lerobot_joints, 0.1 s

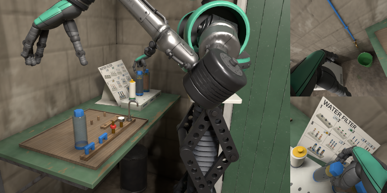R joints -14 47 48 87 54 -73 -17, 335 -667 222, 0 0 -100, 95 -31 0, 46, tips 15 16 124, 24 77 126, 6 77 125, -10 40 65, -22 40 58. L joints 21 70 16 112 72 -96 15, 418 426 462, 0 0 -100, -100 0 0, 96, tips 15 12 123, 21 -106 124, 4 -106 125, -13 -107 122, -28 -104 102. Torso joints 433. Base. Camera 173 944 542, 7 -95 -30, -100 -8 1
{"right_j1.pos": -14.2, "right_j2.pos": 46.7, "right_j3.pos": 47.5, "right_j4.pos": 86.5, "right_j5.pos": 54.5, "right_j6.pos": -72.9, "right_j7.pos": -17.0, "right_grip.pos": 48, "right_thumb_x.pos": 15.1, "right_thumb_y.pos": 16.2, "right_thumb_z.pos": 124.3, "right_index_x.pos": 23.6, "right_index_y.pos": 77.3, "right_index_z.pos": 125.6, "right_middle_x.pos": 6.2, "right_middle_y.pos": 77.2, "right_middle_z.pos": 125.5, "right_ring_x.pos": -10.1, "right_ring_y.pos": 40.0, "right_ring_z.pos": 65.0, "right_little_x.pos": -21.7, "right_little_y.pos": 39.6, "right_little_z.pos": 58.3, "left_j1.pos": 21.1, "left_j2.pos": 69.8, "left_j3.pos": 16.1, "left_j4.pos": 111.6, "left_j5.pos": 71.6, "left_j6.pos": -96.1, "left_j7.pos": 14.9, "left_grip.pos": 100, "left_thumb_x.pos": 15.0, "left_thumb_y.pos": 12.0, "left_thumb_z.pos": 123.1, "left_index_x.pos": 21.1, "left_index_y.pos": -105.7, "left_index_z.pos": 124.2, "left_middle_x.pos": 4.0, "left_middle_y.pos": -106.2, "left_middle_z.pos": 125.3, "left_ring_x.pos": -12.5, "left_ring_y.pos": -106.9, "left_ring_z.pos": 121.5, "left_little_x.pos": -28.1, "left_little_y.pos": -104.4, "left_little_z.pos": 102.2, "t1.pos": 433.3, "forward.pos": 0.0, "left.pos": 0.0, "turn_left.pos": 0.0}

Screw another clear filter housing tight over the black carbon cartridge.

{"right_j1.pos": -9.5, "right_j2.pos": 53.8, "right_j3.pos": 44.3, "right_j4.pos": 71.6, "right_j5.pos": 73.1, "right_j6.pos": -78.9, "right_j7.pos": -49.2, "right_grip.pos": 44, "right_thumb_x.pos": 15.1, "right_thumb_y.pos": 19.2, "right_thumb_z.pos": 124.3, "right_index_x.pos": 23.6, "right_index_y.pos": 74.3, "right_index_z.pos": 125.6, "right_middle_x.pos": 6.2, "right_middle_y.pos": 74.2, "right_middle_z.pos": 125.5, "right_ring_x.pos": -9.6, "right_ring_y.pos": 40.0, "right_ring_z.pos": 66.1, "right_little_x.pos": -20.7, "right_little_y.pos": 38.6, "right_little_z.pos": 59.3, "left_j1.pos": 21.2, "left_j2.pos": 69.8, "left_j3.pos": 15.9, "left_j4.pos": 111.5, "left_j5.pos": 71.5, "left_j6.pos": -96.0, "left_j7.pos": 14.9, "left_grip.pos": 100, "left_thumb_x.pos": 15.0, "left_thumb_y.pos": 12.0, "left_thumb_z.pos": 123.1, "left_index_x.pos": 21.1, "left_index_y.pos": -105.7, "left_index_z.pos": 124.2, "left_middle_x.pos": 4.0, "left_middle_y.pos": -106.2, "left_middle_z.pos": 125.3, "left_ring_x.pos": -12.5, "left_ring_y.pos": -106.9, "left_ring_z.pos": 121.5, "left_little_x.pos": -28.1, "left_little_y.pos": -104.4, "left_little_z.pos": 102.2, "t1.pos": 433.3, "forward.pos": 0.0, "left.pos": -0.1, "turn_left.pos": 0.0}
